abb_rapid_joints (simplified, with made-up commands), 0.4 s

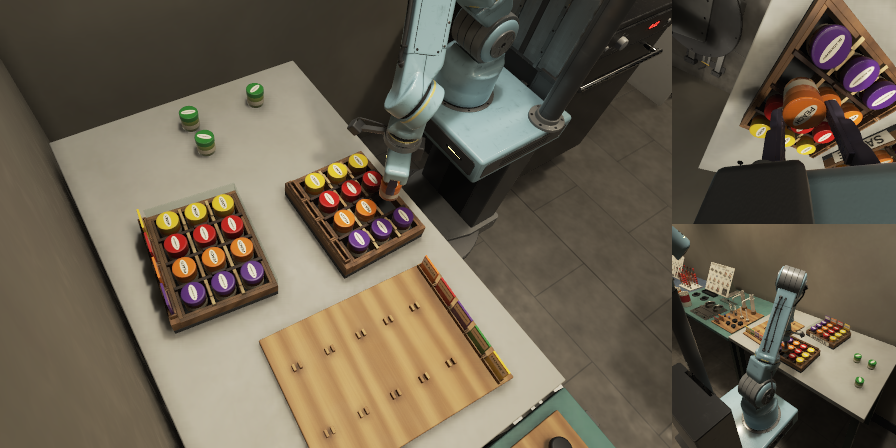R joints 1 29 33 125 -37 38 -95, 423 168 117, -1 1 -100, 69 73 0, 41. Torso joints 531. Base. Camera 914 581 861, -36 -41 -84, -83 55 9
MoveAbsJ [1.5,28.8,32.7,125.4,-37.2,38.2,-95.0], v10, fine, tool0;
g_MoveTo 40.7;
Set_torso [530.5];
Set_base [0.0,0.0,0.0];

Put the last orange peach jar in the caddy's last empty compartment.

MoveAbsJ [-1.8,31.2,29.4,126.0,-40.1,35.5,-91.0], v60, fine, tool0;
g_MoveTo 31.0;
Set_base [0.0,-0.1,0.0];
